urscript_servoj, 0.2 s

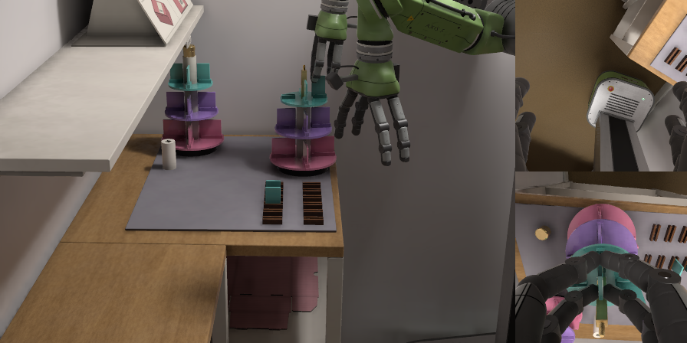R joints -9 -43 75 82 127 135 53, 410 -158 224, 14 -2 -99, 10 99 -1, 0, tips 18 -7 146, 18 6 146, -18 7 147, -18 -9 147. L joints 17 -30 81 61 122 146 -147, 431 301 232, 0 0 -100, 30 -95 0, 126, tips 18 74 147, 18 -74 147, -18 -74 147, -18 74 147. Torso joints 842. Base. Camera 823 1598 721, -14 -92 -37, -99 15 -1
servoj([-0.1493, -0.7576, 1.3117, 1.4351, 2.2205, 2.3569, 0.9295]) # right
rq_move(255) # right
set_thumb([0.018, -0.007, 0.146]) # right
set_index([0.018, 0.006, 0.146]) # right
set_middle([-0.018, 0.007, 0.147]) # right
set_ring([-0.018, -0.009, 0.147]) # right
servoj([0.2886, -0.5290, 1.4104, 1.0685, 2.1228, 2.5474, -2.5738]) # left
rq_move(0) # left
set_thumb([0.018, 0.074, 0.147]) # left
set_index([0.018, -0.074, 0.147]) # left
set_middle([-0.018, -0.074, 0.147]) # left
set_ring([-0.018, 0.074, 0.147]) # left
set_torso([0.842])
set_base([0.000, 0.000, 0.0000])

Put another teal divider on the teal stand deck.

servoj([-0.1520, -0.7553, 1.2980, 1.4400, 2.2276, 2.3466, 0.9399]) # right
set_thumb([0.018, -0.005, 0.145]) # right
set_index([0.018, 0.003, 0.144]) # right
set_middle([-0.018, 0.001, 0.144]) # right
set_ring([-0.018, -0.002, 0.145]) # right
set_base([0.000, 0.000, -0.0001])
